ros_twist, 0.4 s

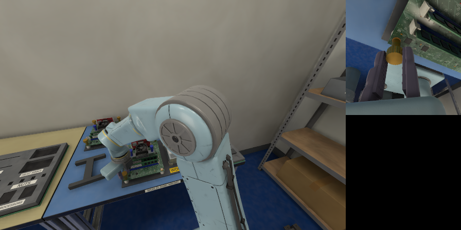R 389 260 47, 0 0 -100, 65 -76 0, 22. Camera 26 160 527, 82 -23 -53, -28 -96 0

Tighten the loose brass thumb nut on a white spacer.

twist: {linear: {x: 0.003, y: -0.001, z: 0.000}, angular: {x: 0.00, y: 0.00, z: 0.08}}
gripper: {position: 0.037}
